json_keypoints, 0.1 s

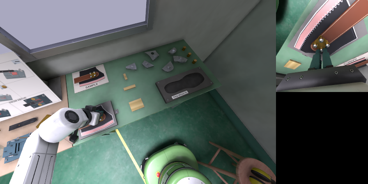R 657 333 50, 26 -18 -95, 58 82 0, 11. Base. Head -22 67. Camera 496 173 552, 36 -15 -92, -38 -93 0
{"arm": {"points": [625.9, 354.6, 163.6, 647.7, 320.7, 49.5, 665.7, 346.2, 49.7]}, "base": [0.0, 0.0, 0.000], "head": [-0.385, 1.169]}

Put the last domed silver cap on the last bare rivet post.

{"arm": {"points": [625.9, 354.7, 162.3, 643.4, 314.6, 48.2, 670.0, 352.4, 48.4]}, "head": [-0.384, 1.168]}
